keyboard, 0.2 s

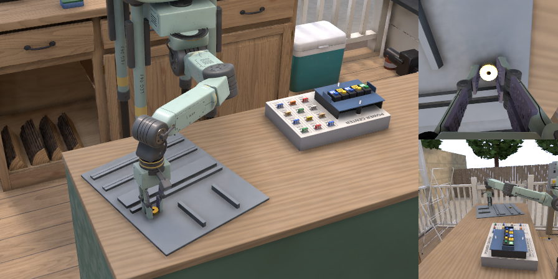R -130 1115 1305, 0 100 0, -85 0 -53, 23. Base. Camera 2005, 1 56 83, 100 -2 0

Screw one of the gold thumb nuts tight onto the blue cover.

> r20 x23
